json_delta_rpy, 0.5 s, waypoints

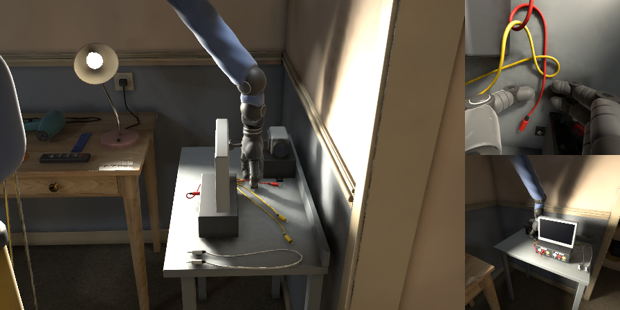R -190 -954 2, 0 0 -100, 70 -71 0, 26, tips 0 -25 158, 15 24 159, -15 24 159. Base. Camera -954 124 787, 55 -70 -46, -79 -62 0

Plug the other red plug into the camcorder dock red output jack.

{"arm": {"position": {"x": -0.2, "y": 0.2, "z": -2.3}, "rotation": {"roll": 0.1, "pitch": 0.0, "yaw": 0.0}, "grip": 0.08, "thumb": {"thumb_x": 0.0, "thumb_y": 7.2, "thumb_z": 0.4}, "index": {"index_x": 0.0, "index_y": -8.2, "index_z": 0.5}, "middle": {"middle_x": 0.0, "middle_y": -8.2, "middle_z": 0.5}}}
